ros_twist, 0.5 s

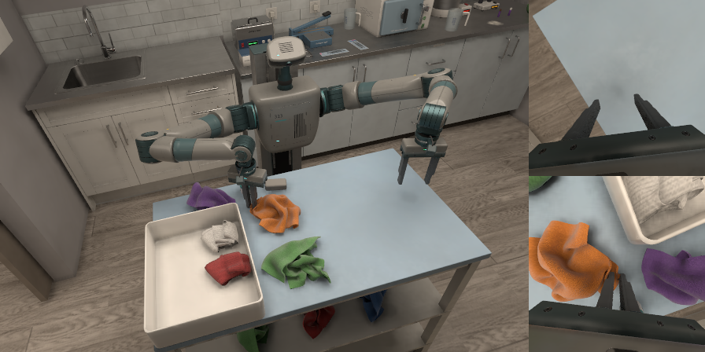R 487 -274 856, 1 1 -100, -55 -84 -1, 12. L 628 288 930, 0 0 -100, -32 -95 0, 80. Base. Camera 1363 -387 1761, -74 14 -66, 25 96 -7

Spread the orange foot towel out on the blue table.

right_twist: {linear: {x: 0.007, y: 0.010, z: 0.000}, angular: {x: 0.00, y: 0.02, z: 0.00}}
right_gripper: {position: 0.006}
left_twist: {linear: {x: 0.000, y: 0.000, z: 0.000}, angular: {x: 0.00, y: 0.00, z: 0.00}}
left_gripper: {position: 0.080}
cmd_vel: {linear: {x: 0.000, y: 0.000}, angular: {z: 0.000}}
